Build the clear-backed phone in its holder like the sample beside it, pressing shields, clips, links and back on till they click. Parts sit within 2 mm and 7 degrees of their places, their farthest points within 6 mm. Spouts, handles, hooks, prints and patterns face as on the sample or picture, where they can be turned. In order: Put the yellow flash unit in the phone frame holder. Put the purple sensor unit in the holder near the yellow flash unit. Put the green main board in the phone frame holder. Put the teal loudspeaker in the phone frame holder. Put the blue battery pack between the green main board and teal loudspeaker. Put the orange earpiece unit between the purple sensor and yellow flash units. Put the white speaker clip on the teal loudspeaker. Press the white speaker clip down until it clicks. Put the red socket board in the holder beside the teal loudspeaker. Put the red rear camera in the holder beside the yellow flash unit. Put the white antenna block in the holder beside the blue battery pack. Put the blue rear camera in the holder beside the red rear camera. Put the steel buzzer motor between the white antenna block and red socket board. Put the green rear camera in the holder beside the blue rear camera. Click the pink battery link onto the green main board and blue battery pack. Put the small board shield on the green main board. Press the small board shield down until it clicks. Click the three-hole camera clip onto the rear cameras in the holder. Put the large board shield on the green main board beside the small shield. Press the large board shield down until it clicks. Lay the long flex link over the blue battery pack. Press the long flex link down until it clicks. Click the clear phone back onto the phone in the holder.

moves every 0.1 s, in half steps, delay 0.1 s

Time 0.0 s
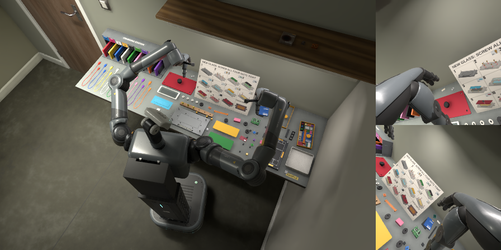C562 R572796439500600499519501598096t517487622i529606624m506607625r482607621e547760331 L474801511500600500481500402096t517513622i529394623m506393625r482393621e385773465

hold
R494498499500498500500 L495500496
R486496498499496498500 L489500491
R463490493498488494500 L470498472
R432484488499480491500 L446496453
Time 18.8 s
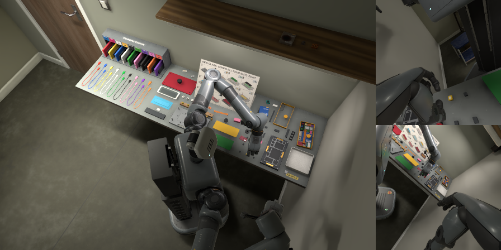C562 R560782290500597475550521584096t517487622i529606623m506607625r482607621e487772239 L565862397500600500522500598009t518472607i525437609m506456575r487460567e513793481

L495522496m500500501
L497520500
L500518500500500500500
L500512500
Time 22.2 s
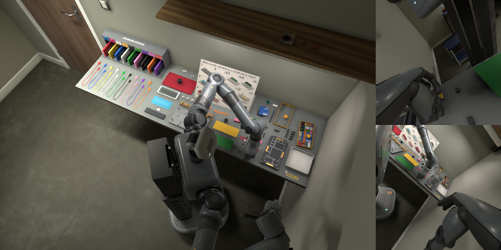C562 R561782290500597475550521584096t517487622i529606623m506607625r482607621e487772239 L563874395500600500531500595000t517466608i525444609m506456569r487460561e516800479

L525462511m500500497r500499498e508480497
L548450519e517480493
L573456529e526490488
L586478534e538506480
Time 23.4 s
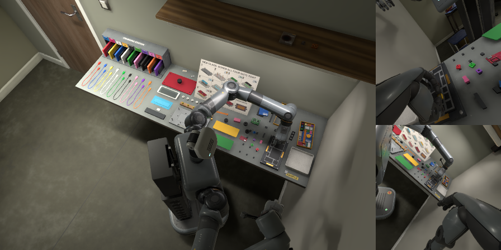C562 R561782290501597475550521584096t517487622i529606623m506607625r482607621e487772239 L609865413500600499531501595000t517466608i525444609m506456566r487459559e537802465

L516512508
hold
hold
hold
L497506500505498496500
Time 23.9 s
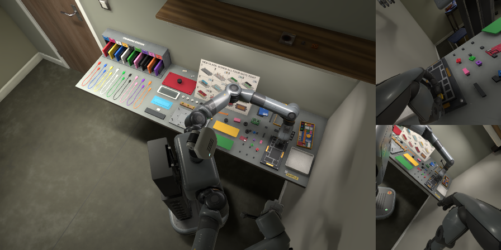C562 R560782290500597475550521584096t517487622i529606623m506607625r482607621e487772239 L612867415500600499531501595000t517466608i525444609m506456566r487459559e540803462

L497512500507498493500
L497512500
L500510500502500499500
L500508500
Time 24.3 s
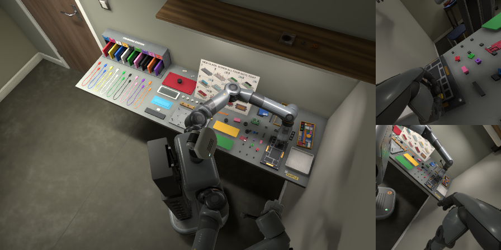C562 R560782290500597475550521584096t517487622i529606623m506607625r482607621e487772239 L612869415503600503530497595000t517466608i525444609m506456566r487459559e539803463

hold
L500502500
hold
hold
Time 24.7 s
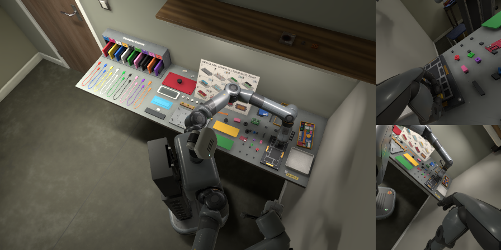C562 R561782290500597475550521584096t517487622i529606623m506607625r482607621e487772239 L612870415503600503530496595000t517466608i525444609m506456566r487459559e539804463

hold
Lt501498499i500502499
Lt500499500i500501500
Lt500501500i500499500
Lt500502500i500498500
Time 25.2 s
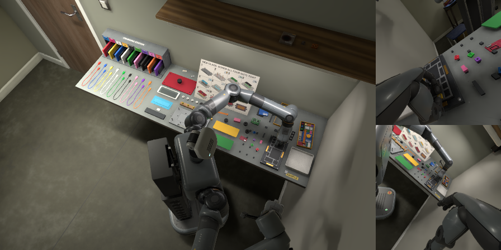C562 R561782290500597475550521584096t517487622i529606623m506607625r482607621e487772239 L612870415503600503530496595000t517466608i525444609m506456566r487459559e539804463

Lt500503500i500497500
Lt500502500i500496500m500500504r500501503
Lm500500506r500501505
Lm500500506r500501506
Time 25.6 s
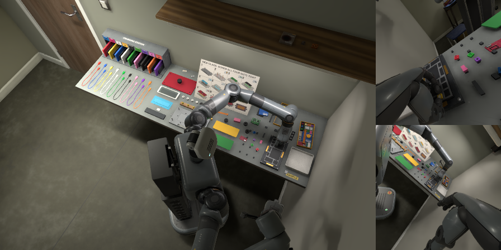C562 R561782290500597475550521584096t517487622i529606623m506607625r482607621e487772239 L612870415503600503530496595004t517469608i525441609m506456567r487459559e539804463

Lm500500505r500500505
Lt500499500
hold
Lm500500501r500500501
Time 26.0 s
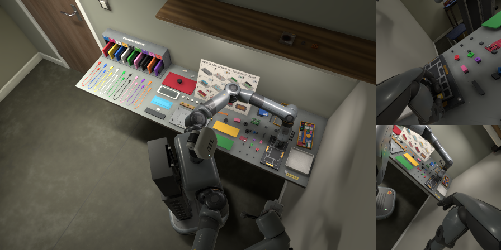C562 R561782290500597475550521584096t517487622i529606623m506607625r482607621e487772239 L612870415503600503530496595004t517468608i525439609m506456574r487460566e539804463

hold
L496494501t500503500i500498500
L490484503
L472480506i500498500
L446482507498500501500
